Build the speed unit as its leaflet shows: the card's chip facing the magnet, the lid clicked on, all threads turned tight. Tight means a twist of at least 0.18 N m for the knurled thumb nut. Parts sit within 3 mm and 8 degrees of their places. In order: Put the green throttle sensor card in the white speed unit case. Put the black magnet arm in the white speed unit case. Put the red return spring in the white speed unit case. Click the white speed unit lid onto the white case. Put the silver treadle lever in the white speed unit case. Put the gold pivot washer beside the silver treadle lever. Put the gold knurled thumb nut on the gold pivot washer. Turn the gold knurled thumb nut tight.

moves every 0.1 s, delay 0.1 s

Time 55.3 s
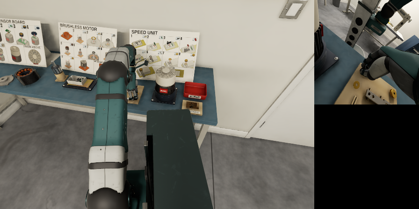C548 R471649402513599500486502401007t516536623i524557624m506561624e468571345 E408548

R500494500
R500486500t501522490i497489496
R500478500
R500473500501502499500
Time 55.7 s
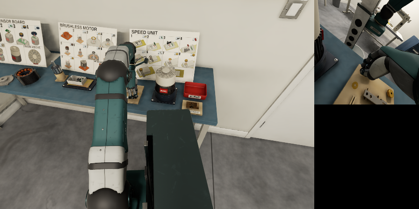C548 R471644402513599500486502401007t516537623i524557624m505561624e468570344 E408548

R499472500502505496500
R497479502506510492500
R495489503509515489500
R494496504511520487500
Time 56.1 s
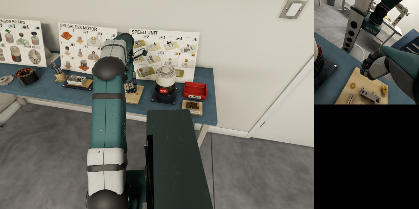C548 R471634403521598505476510403007t516537623i523557624m505561624e467566342 E408548

R494500504512523487500
R494501505513525488500
R494501505513526489500
R495501506513526490500t500522491
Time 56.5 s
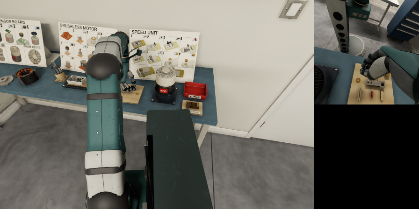C548 R469634405542590511449533421007t516537623i523557624m505561624e465561338 E408548

R496501506514527492500
R496500506514528493500
R496500506513528494500
R496501507512528496500t500521491
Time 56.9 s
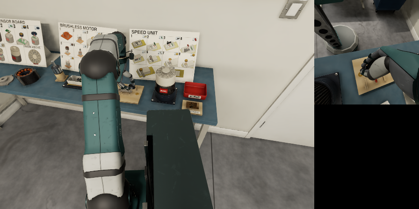C548 R467634407557582507428553455007t515537623i523556624m505561624e464557334 E408548

R496501507513529497500
R496500506513530498500t500520492i498491496m501488495
R496500506513530500500
R497500507513530501500
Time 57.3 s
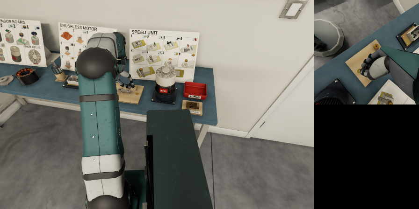C548 R465634410560580496420560500007t515536623i523556624m506561625e464553331 E408548

R497500507512530503500
R497499507512530504500t501519492i499492497
R497500506512530505500m499488494
R497499506512530507500
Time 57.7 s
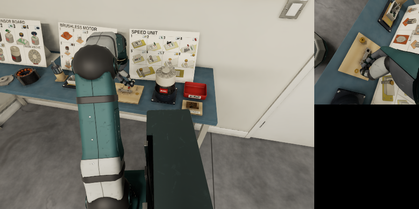C548 R463635413552584485428553546007t514536623i523555624m507561625e465550327 E408548

R497499506512530508500
R497499506512530509500
R498499505512529510500t502520492m499487494
R498499505512529512500
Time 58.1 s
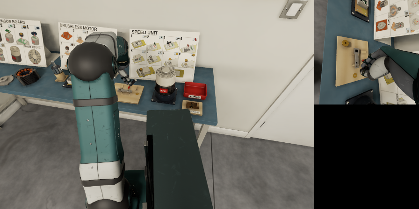C548 R462635415533592480452534581007t514536623i523555624m506561625e467546322 E408548

R498499505512529513500
R498500504512528514500
R499500503512526515500t503521491m500486493
R499500503511524515500
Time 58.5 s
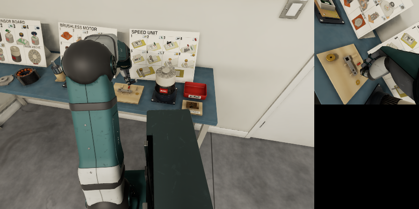C548 R460635417507599489487512598007t514536623i523555624m505561625e468542316 E408548

R499501503510521514500
R499500502507514510500i498491496
R500500501503507506500
R500500500501503502500t502521491
